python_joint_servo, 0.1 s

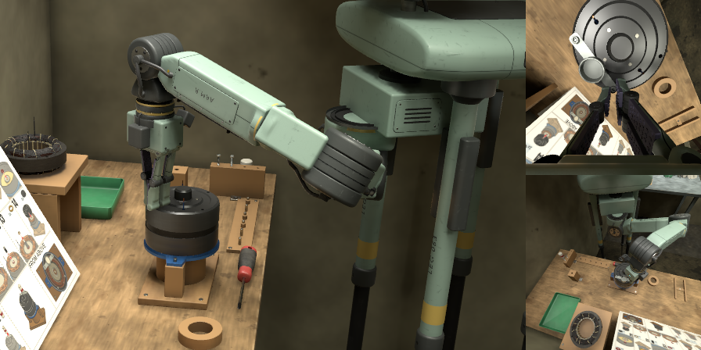R joints -64 108 65 113 63 105 92, 618 19 182, 0 0 -100, -51 86 0, 8. Torso joints 597. Base. Camera 954 1372 768, -34 -87 -36, -94 34 6
arm.servo_j([-1.115, 1.885, 1.131, 1.970, 1.093, 1.831, 1.614])
arm.gripper.move(0.008)
torso.move(0.597)
base.move(0.000, 0.000, 0.000)

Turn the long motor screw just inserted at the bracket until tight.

arm.servo_j([-1.105, 1.879, 1.127, 1.967, 1.098, 1.835, 2.047])
arm.gripper.move(0.005)
